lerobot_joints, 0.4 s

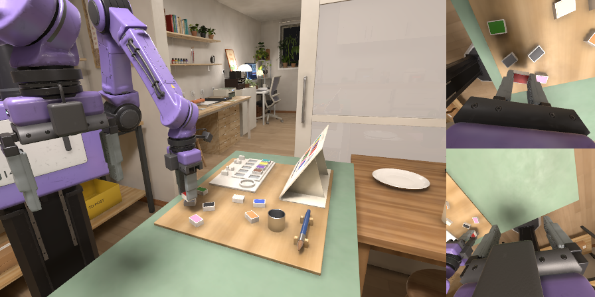R joints 135 12 62 81 104 103 -156, 488 -16 230, 0 0 -100, 0 -100 0, 94. L joints 168 -4 -1 131 18 -43 -93, 383 246 68, 0 0 -100, 99 -15 0, 31. Torso joints 674. Base. Camera 846 -93 371, -66 69 -31, 73 68 -5
{"right_j1.pos": 135.4, "right_j2.pos": 11.9, "right_j3.pos": 62.2, "right_j4.pos": 80.9, "right_j5.pos": 104.2, "right_j6.pos": 102.6, "right_j7.pos": -156.3, "right_grip.pos": 100, "left_j1.pos": 168.0, "left_j2.pos": -3.6, "left_j3.pos": -1.3, "left_j4.pos": 131.4, "left_j5.pos": 17.9, "left_j6.pos": -42.7, "left_j7.pos": -93.4, "left_grip.pos": 33, "t1.pos": 674.3, "forward.pos": 0.0, "left.pos": 0.0, "turn_left.pos": 0.0}

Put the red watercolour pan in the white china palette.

{"right_j1.pos": 135.5, "right_j2.pos": 11.8, "right_j3.pos": 62.2, "right_j4.pos": 80.9, "right_j5.pos": 104.2, "right_j6.pos": 102.6, "right_j7.pos": -156.3, "right_grip.pos": 100, "left_j1.pos": 164.4, "left_j2.pos": 3.0, "left_j3.pos": -18.5, "left_j4.pos": 125.2, "left_j5.pos": 15.1, "left_j6.pos": -45.2, "left_j7.pos": -97.6, "left_grip.pos": 26, "t1.pos": 674.1, "forward.pos": -0.2, "left.pos": 0.0, "turn_left.pos": 0.0}
